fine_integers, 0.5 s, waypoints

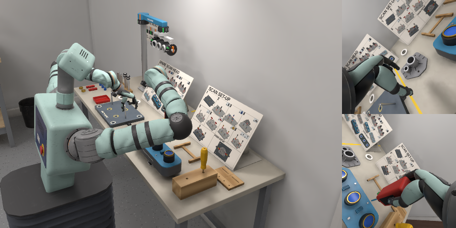R 493 -54 1111, 0 0 -100, 97 26 0, 36, tips 13 14 105, 17 63 105, 3 64 106. L 442 299 970, 0 1 -100, -100 9 0, 40, tips 13 -3 105, 13 -75 105, 6 -37 62. Base. Camera -151 -1180 1746, 44 77 -46, 87 -49 1
49324,-5445,111127,19107,24908,-10,3636,1307,1436,10459,1732,6308,10514,342,6356,10553,44194,29924,96977,-21226,23149,113,4035,1294,-296,10497,1282,-7516,10546,572,-3667,6238,0,0,0

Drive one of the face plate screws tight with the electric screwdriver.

49541,-5367,109590,19139,24955,-291,2144,1484,3865,9837,1687,4683,10151,366,5455,10318,44198,30021,96934,-21231,23145,118,3973,1264,-387,10485,1266,-7479,10528,573,-3668,6249,-1,-4,-1
